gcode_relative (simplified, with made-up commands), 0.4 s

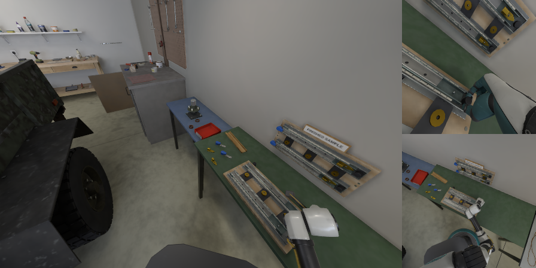R 368 -381 37, 2 -1 -100, 65 -76 2, 5, tips 14 32 124, 16 60 124, 6 45 63, -10 42 56, -22 42 51. Base. Camera 67 18 698, 76 16 -64, 20 -98 0

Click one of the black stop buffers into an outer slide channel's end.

G91 G1 X0.7 Y-0.3 Z13.3 A0.0 B0.0 C0.0 S0.0
